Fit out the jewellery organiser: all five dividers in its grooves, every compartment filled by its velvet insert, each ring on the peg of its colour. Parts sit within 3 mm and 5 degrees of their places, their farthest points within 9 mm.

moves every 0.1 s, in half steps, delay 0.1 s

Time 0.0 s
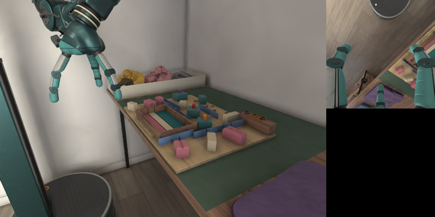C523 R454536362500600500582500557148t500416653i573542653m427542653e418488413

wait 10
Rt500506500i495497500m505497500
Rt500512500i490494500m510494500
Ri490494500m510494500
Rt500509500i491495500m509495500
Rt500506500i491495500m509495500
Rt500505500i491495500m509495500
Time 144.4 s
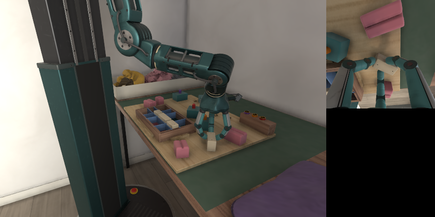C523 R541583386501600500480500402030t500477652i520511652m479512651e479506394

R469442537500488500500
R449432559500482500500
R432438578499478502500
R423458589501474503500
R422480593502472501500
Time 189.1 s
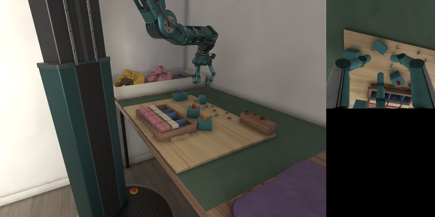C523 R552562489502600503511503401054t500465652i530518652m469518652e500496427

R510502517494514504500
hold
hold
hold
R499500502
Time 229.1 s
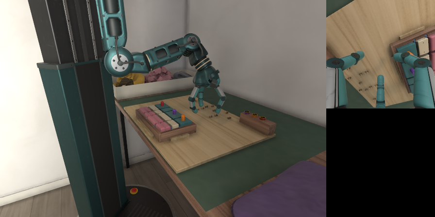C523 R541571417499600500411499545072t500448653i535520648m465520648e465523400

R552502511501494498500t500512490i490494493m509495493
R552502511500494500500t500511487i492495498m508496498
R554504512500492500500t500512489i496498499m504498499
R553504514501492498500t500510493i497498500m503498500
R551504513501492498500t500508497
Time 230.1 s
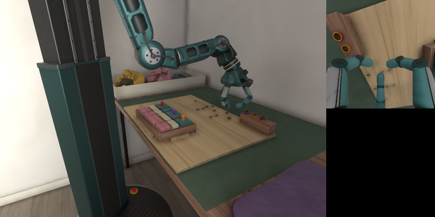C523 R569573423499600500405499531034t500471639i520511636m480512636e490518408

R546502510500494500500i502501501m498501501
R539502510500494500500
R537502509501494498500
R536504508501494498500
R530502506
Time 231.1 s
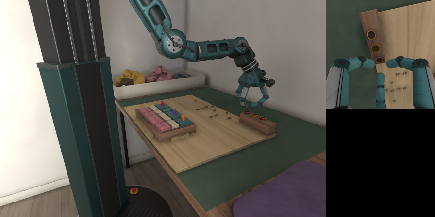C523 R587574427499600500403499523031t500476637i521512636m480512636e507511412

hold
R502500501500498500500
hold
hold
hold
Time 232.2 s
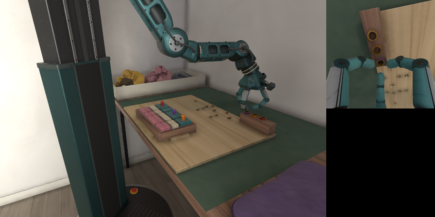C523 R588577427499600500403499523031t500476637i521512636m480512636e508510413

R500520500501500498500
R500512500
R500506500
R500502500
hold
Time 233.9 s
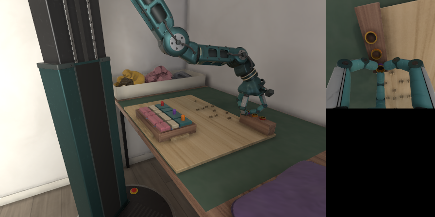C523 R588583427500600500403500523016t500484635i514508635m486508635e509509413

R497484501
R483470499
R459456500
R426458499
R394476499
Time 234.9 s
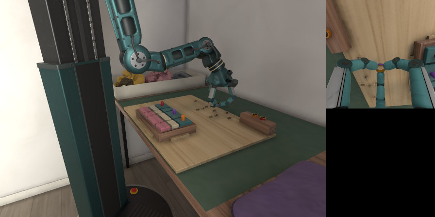C523 R552574427501600500403501523016t500484635i514508635m486508635e474522404

R364502499
R372502500
R388502498
R418504498
R452506500
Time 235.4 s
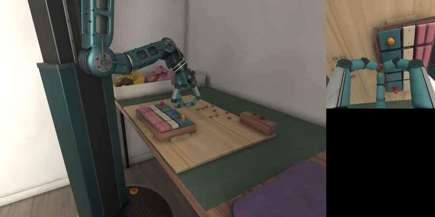C523 R520574427501600500403501523016t500484635i514508635m486508635e450520387

R480506502
hold
hold
hold
hold
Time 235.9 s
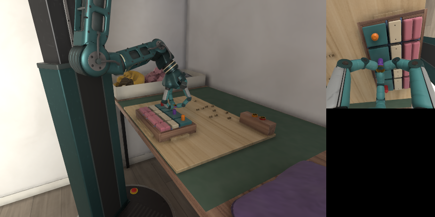C523 R511575427500600500403500523016t500484635i514508635m486508635e448519383

Rt500509494m512492492
hold
hold
R500502500
R499506502
R499512502
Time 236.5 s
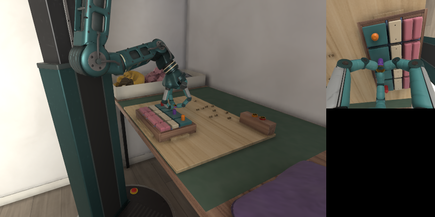C523 R511575427500600500403500523016t500484635i514508635m486508635e449519383

R502514501m512492491
R502516501m512492491
R500518500m512492491
R500518500i488492491m512492491
R500518500i488492491m512492491
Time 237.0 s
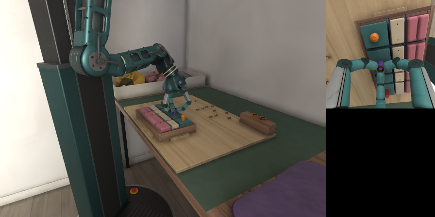C523 R511579427500600500403500522016t500484635i514508635m486508635e449519383

R500512500i488492491m512492491
R500508500i488492491m512492491
Ri488492491m512491491
Ri488492491m512491491
Ri488492491m512491491
Ri489492491m512491491
Rt500507496i491494494m509493494
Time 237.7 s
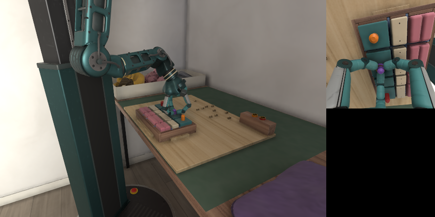C523 R511582427500600500403500522016t500484635i514508635m486508635e449519383

Rt500502499i497498498m503498498
Rt500499500i501500500m499500500
Rt500498500
Rt500498500i502501500m498501500
Rt500498500i502501500
Rt500496500i504502500m496503500
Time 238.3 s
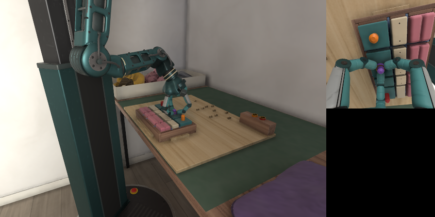C523 R511582427500600500403500523020t500481635i516509635m484509636e449519383

Rt500496500i504502500
Rt500496501i503502501
Rt500498501i502501501m498501501
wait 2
R500502500
hold
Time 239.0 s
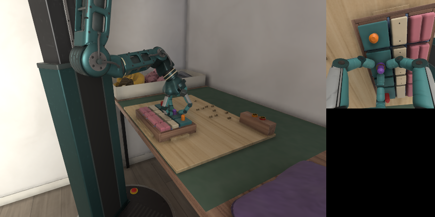C523 R511582427500600500403500522030t500476636i520511636m480512637e449519383

R500498500
R500488500
R501478498
R507462499
R520452498
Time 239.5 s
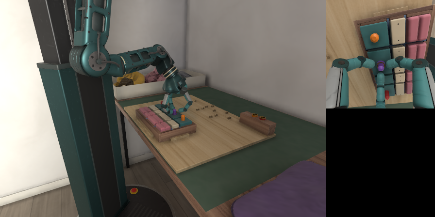C523 R512579427500600500403500522030t500476636i520511636m480512637e449519383

R552462496499498502500
R583482494499494502500
R610496492500492500500
R628498489500492500500
R634500487500492500500
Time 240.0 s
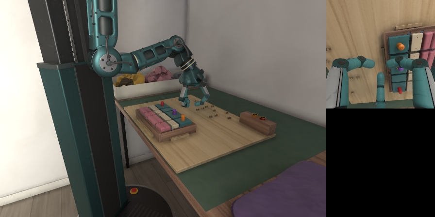C523 R531572425499600500402499518030t500476636i520511636m480512637e455522394

R634500487499492497500
R634500487499492497500
R633500489499492497500
R633502489501492498500
R628506489501492498500
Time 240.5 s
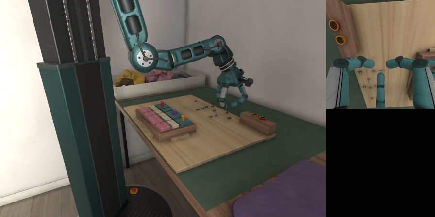C523 R567572422499600500401499511030t500476636i520511636m480512637e484520406

R615518490501492498500
R594530494499494497500
R560524497499496497500
R529512499
R508504501
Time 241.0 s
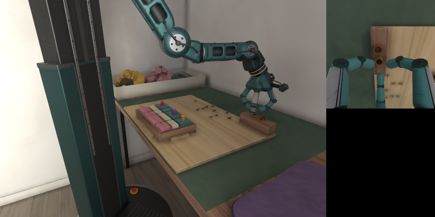C523 R592577419499600500400499506030t500476636i520511636m480512637e510510408

hold
hold
R499502502
hold
hold
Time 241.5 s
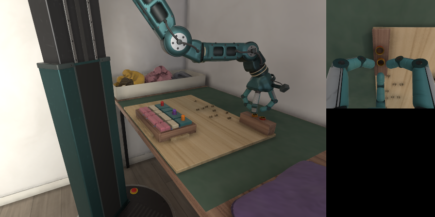C523 R593577419500600500400500506030t500476636i520511636m480512637e511509409

hold
R498504499
R501510498
R501522498
R500528500
R500524500
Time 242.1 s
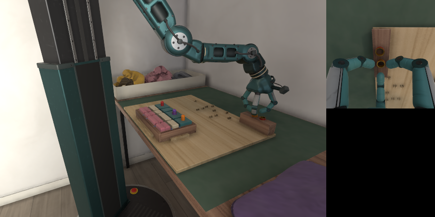C523 R593579419500600500400500506030t500476636i520511636m480512637e512508409

R500514500
hold
hold
Rt500504500i498499500m502499500
R500502500t500509500i493496500m507496500
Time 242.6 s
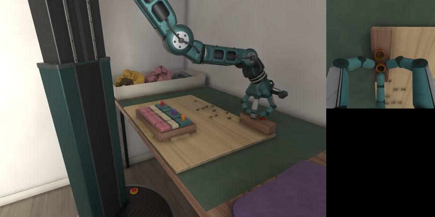C523 R593583419500600500400500506030t500476636i520511636m480512636e512508409

Rt500504500i497498500m503498500
Rt500504498i494497497m506496497
Rt500507495i489494492m511494492
Rt500510493i486492489m514492489
Ri488493491m512493491
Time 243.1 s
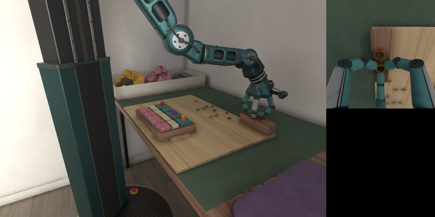C523 R592583419500600500400500506017t500483635i514508635m486508635e512508409

hold
Rt500508495
hold
R500498500
R500490500
R494478500500502500500
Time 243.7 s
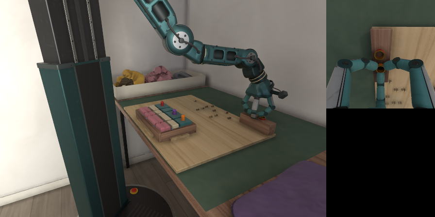C523 R593583419500600500400500506016t500484635i514508634m486508635e512508409

R475462498500506500500
R448454495500514500500
R415466490500522500500
R388484488499530502500
R371496487499534502500
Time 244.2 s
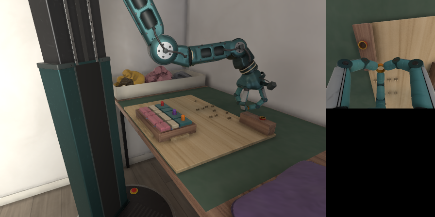C523 R582575418501600500401501515016t500484635i514508634m486508635e500515407

R367500485499536502500
R367502485499536502500
R367502485499536502500
R367502487499536502500
R369502486499536502500
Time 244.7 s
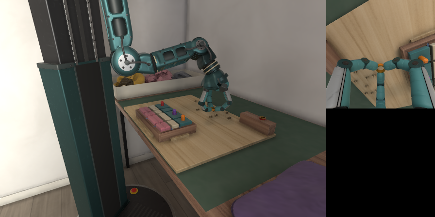C523 R544574414500600500413500548016t500484635i514508634m486508635e469522402

R384502488501532503500
R405504488501526503500
R438506491499518502500
R468506498499510502500
R489504500
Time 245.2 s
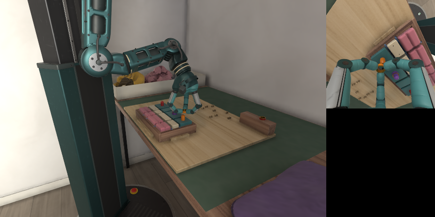C523 R520574412500600500426500567016t500484635i514508634m486508635e450521391

hold
hold
hold
hold
R500502500
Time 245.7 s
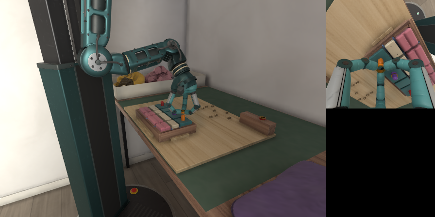C523 R519575412500600500427500568016t500484635i514508634m486508635e449521391

R499506502
R501510503
R500516500
R500518500
R500518500
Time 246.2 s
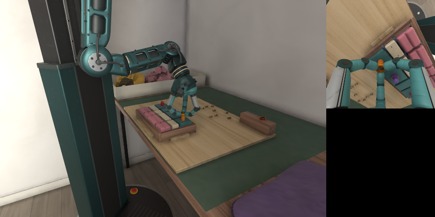C523 R519578412499600500427499568016t500484635i514508634m486508635e449521391

R500518500
R500516500
R500512500
R500508500
hold
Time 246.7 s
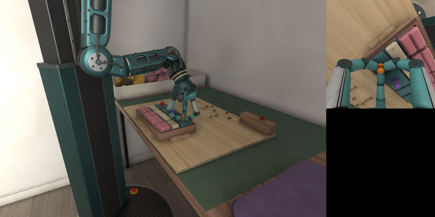C523 R519582412499600500427499568016t500484635i514508634m486508635e449521391

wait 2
Rt500504497i494496496m507496496
Rt500500499i499500500m501500500
Rt500499500i501500500m499500500
Rt500498500i502501500m498501500
Rt500498500
Rt500497500i502501500m498501500
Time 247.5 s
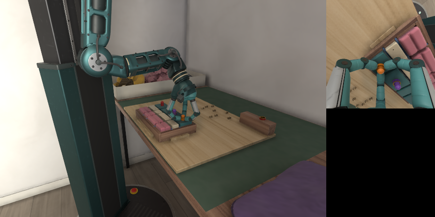C523 R519582412499600500427499568019t500482635i515509635m484509635e449521391

Rt500497500i503502500m497502500
Rt500497500
Rt500497501i503502501m497502501
hold
hold
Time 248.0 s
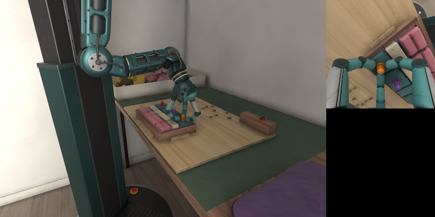C523 R519582412499600500427499568029t500477635i519511635m480511636e449521391

Rt500499501
R500502500
hold
R500494500
R500484500
R504470500
R511454500500498500500
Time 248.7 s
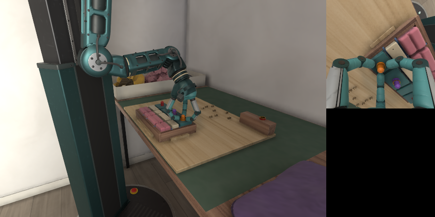C523 R519581412500600500427500568030t500476636i520511636m480512636e449521391

R532456501500496500500
R560472501500492500500
R592488502500488500500i501500501
R615498501500486500500
R628500500500484500500
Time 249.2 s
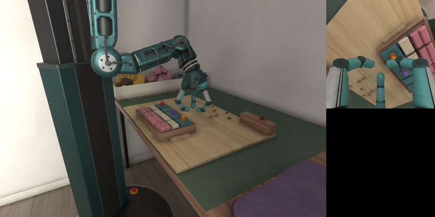C523 R531572412499600500423499564030t500476636i520512636m480512636e458522397

R630500500498484499500
R630498500499484497500
R629498502501484498500
R630500500501484498500
R628506500501484498500
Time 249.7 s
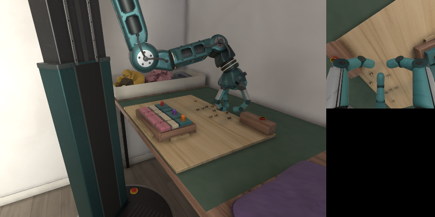C523 R566572412499600500414499552031t500476636i520512637m480512636e487519406

R618514502501484498500
R603526502499486497500
R575528503499490497500
R540518502
R514508502501498498500
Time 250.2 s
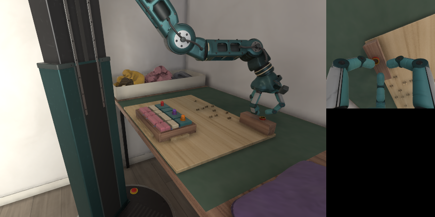C523 R595577412499600500408499540031t500476636i520512637m480512636e515506409

R504502502
hold
hold
hold
hold
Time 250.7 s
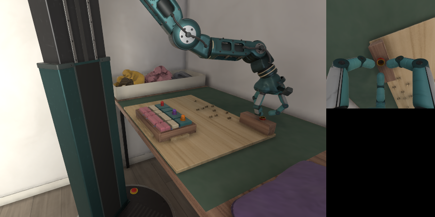C523 R597577412499600500408499539031t500476636i520512637m480512636e518504409

R498504499
R499510497
R499520497501500498500
R500526500
R500524500
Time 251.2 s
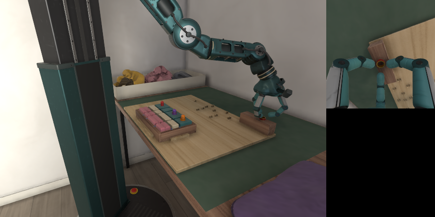C523 R597580412500600500408500539031t500476636i520512637m480512636e518504409

R502514501
R500506500
hold
hold
hold
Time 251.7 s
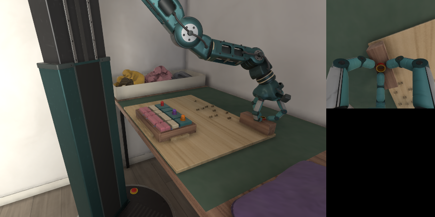C523 R597583412500600500408500539030t500476636i520512636m480512636e519503409

Rt500506500i496497500m504498500
Rt500511500i491495500m509495500
R500502500t500502499i497498499m503498499
Rt500505497i491495495m508495495
Rt500508493i488493490m512493490
Rt500510494i487492490m513492490
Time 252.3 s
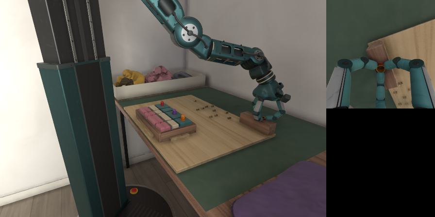C523 R597583412500600500408500539019t500482635i515509635m485509635e519503409

Rt500509495
hold
hold
hold
R497494501
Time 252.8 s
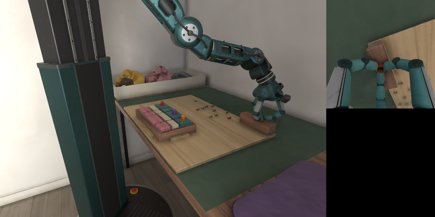C523 R597583412500600500408500539016t500484635i514508634m486508634e519503409

R490484504
R471472512
R448460521
R422460530
R399474540
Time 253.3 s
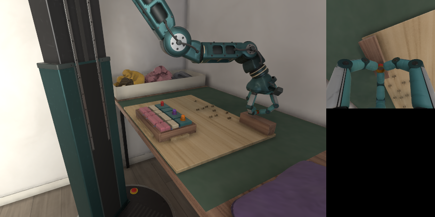C523 R589577415501600500408501539016t500484634i514508634m485508634e510509409

R384488549
R380498549
R378500548
R377502550
R377502550
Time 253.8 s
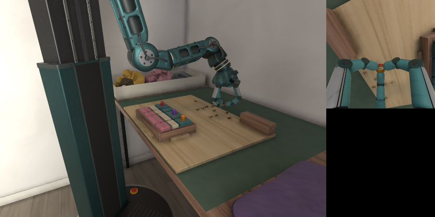C523 R561574427501600500408501539016t500484634i514508634m485508634e484520408

R378502548
R380502549
R379502551
R379502551
R379502551
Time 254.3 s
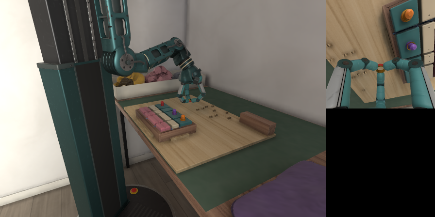C523 R525574441501600500408501539016t500484634i514508634m485508634e465523400

R385502547
R400502541
R423504533
R452506521
R478506510
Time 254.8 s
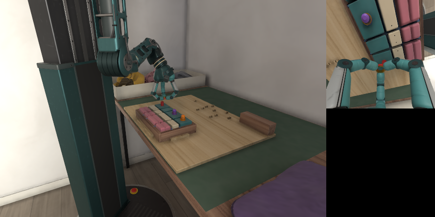C523 R500574451501600500408501539016t500484634i514508634m485508634e463522395

R494504504
Ri487494491m513493491
R500500500499500502500
hold
hold
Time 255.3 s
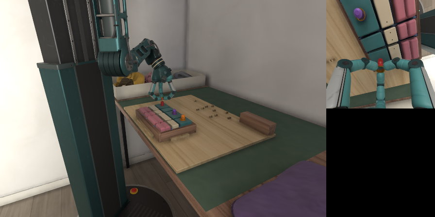C523 R498575452500600500408500539016t500484634i514508634m485508635e464522396

R499502502i487494492m514493491
R499506502499500502500i487494492
R500510500i487494491
R502514501i487494491
R502518501i487494491
R500518500i487494491
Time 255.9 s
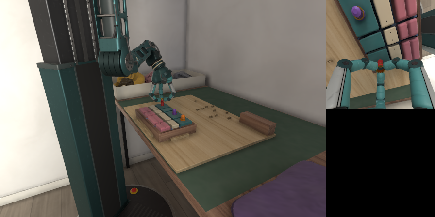C523 R498577452499600500408499539015t500484634i514508635m486508635e464522396

R500518500i487494490
R500516500i487494490
R500512500i487494490
R500508500i487494491
Ri487494491
